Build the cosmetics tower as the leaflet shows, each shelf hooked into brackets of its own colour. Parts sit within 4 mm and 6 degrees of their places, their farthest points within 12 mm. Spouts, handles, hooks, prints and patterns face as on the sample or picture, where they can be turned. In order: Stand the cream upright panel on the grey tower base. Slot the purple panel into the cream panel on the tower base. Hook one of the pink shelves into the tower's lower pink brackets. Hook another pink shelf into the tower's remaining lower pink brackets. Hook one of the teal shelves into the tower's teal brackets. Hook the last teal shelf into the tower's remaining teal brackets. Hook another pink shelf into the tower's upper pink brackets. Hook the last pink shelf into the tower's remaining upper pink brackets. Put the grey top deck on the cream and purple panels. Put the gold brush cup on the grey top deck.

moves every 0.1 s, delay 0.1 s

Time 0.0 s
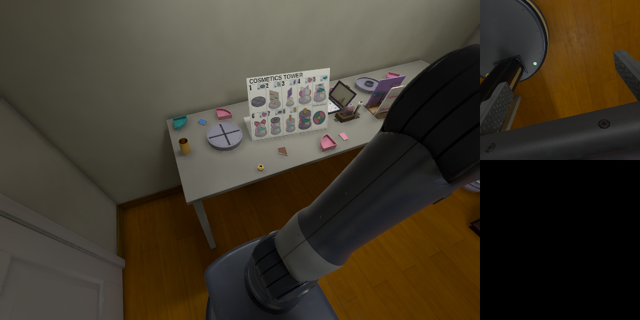C552 R622636316499600499592501539110e558530286

hold
B501498500
B504493500
R500500501 B509486500
B514478499
B518472499
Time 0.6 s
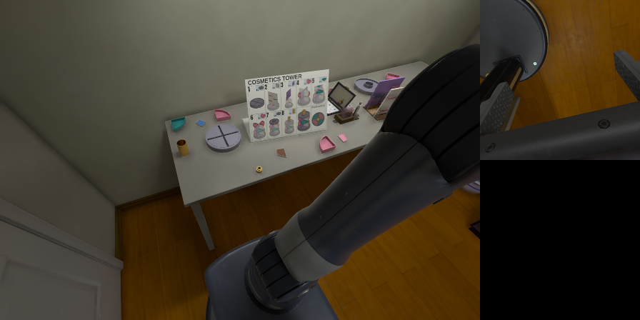C552 R622635317499600500592501539110e557530286

B521466499
B524460499
B527455498
B531451498
B534446498
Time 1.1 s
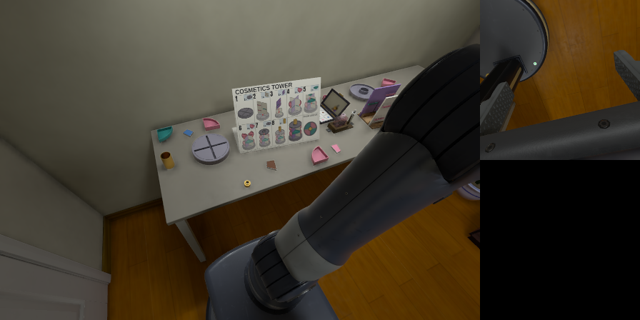C552 R622635317499600500592501539110e556530284

B535443498
B536440498
B537440498
B537441498
B538440498
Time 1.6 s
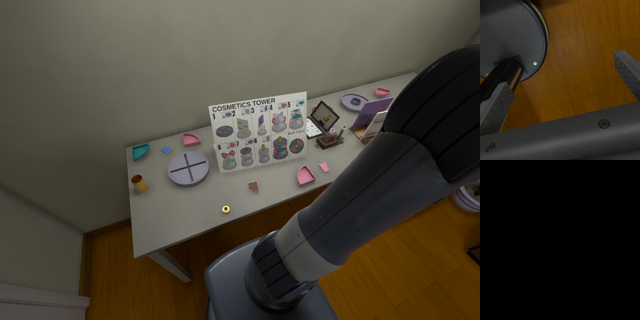C552 R622635317499600500592501539110e558530286

B536442499
B535443499
B534445498
B532449498
B528455498
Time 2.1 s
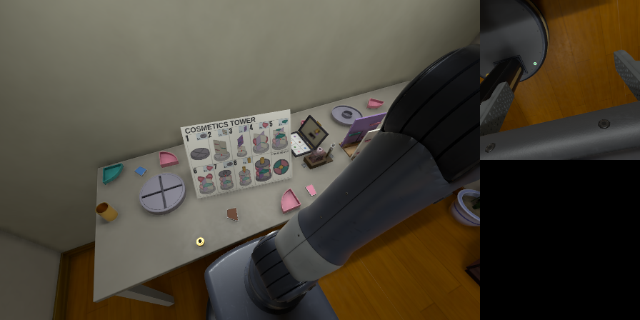C552 R622636316499600499592501539110e557530286

B524460499
B521465499
B518472499
B514478499
B509485500
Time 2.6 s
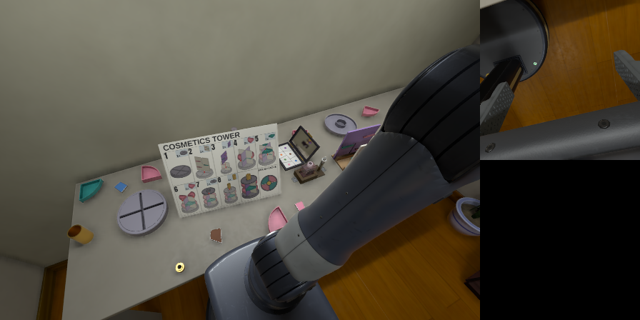C552 R622636316499600499592501539110e557530286

B505492500
hold
hold
hold
hold
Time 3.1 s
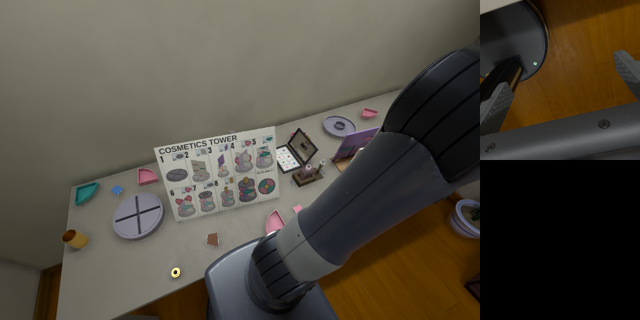C552 R622636317499600499592501539110e558530286

hold
R501498505500497500460
R502497511500494500460
R505495521500489500460
R507492530500483500460
R510490539500479500460
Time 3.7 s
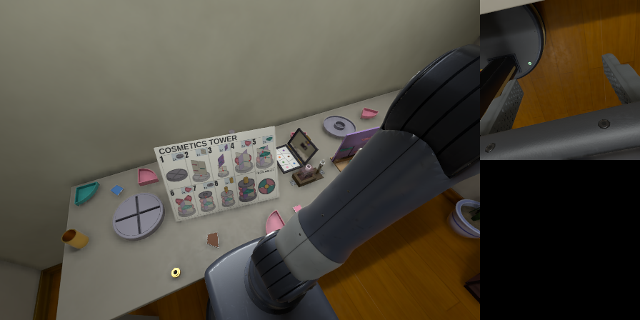C552 R624633325499600499584501554079e560531290

R511489542500477500460
R511489543501476500460
R511489544501475500462
R510489543500476500500
R510489543500476499500
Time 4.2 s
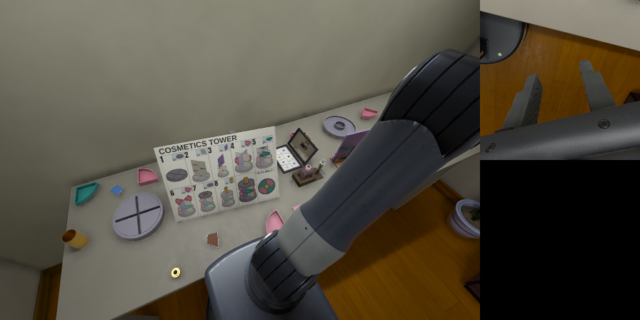C552 R630628348499600499552501585034e567537301

R511489543501476499500
R511489542501476500500
R511491542500476500500
R511495541500476500500
R509502537501475500500
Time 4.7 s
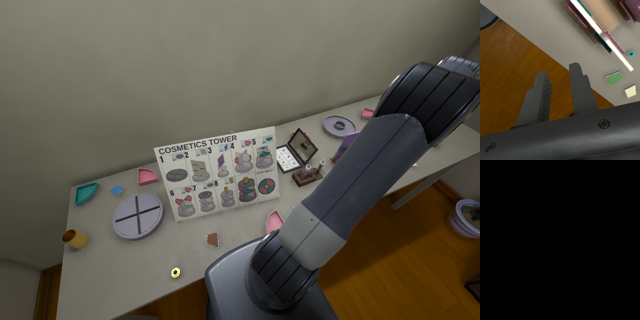C552 R636623369500600499514501599023e573545312

R508509531501476499500
R506517523501478499500
R503523515500482500500
R501520507500488500500
R500514502501493500500
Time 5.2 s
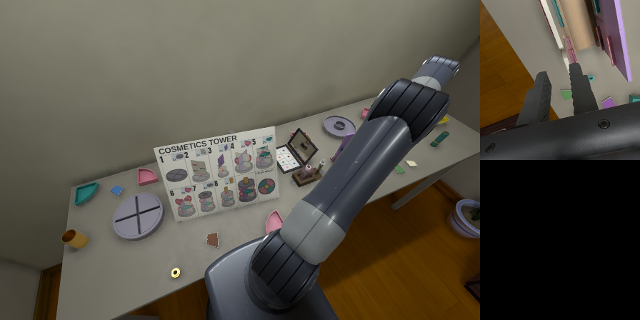C552 R639632382500600499475501597023e580558323

R500506499
hold
R499499500500500499500
hold
hold
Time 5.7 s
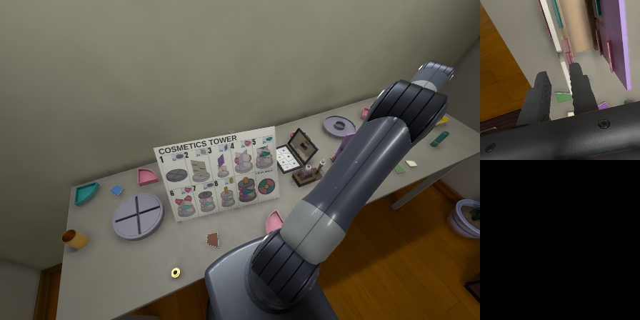C552 R639634383500600500470500596023e580559323

hold
hold
R499499499
R499499498
hold
R499499499
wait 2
R499504500
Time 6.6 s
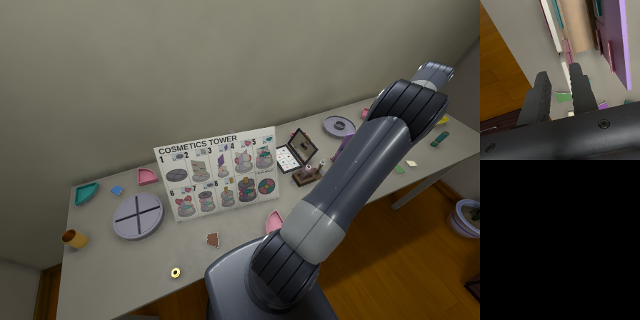C552 R639634382500600500471500596023e580558323

R498511500
R498518501499500501500
R498522501
R498525501
R499524500
